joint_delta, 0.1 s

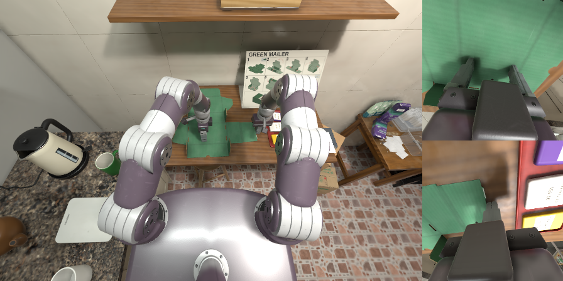R joints 8 58 15 77 -1 30 -10, 518 -254 12, 0 -1 -100, 5 -100 1, 0. L joints -19 58 17 74 0 31 -68, 504 39 15, 0 0 -100, -100 -6 0, 80. Torso joints 843. Base. Head 0 60. Camera 7 -1 792, 50 0 -87, 0 -100 0

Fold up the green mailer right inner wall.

R495502499498499503505505 L500508501496500496500501 T499 B500500500
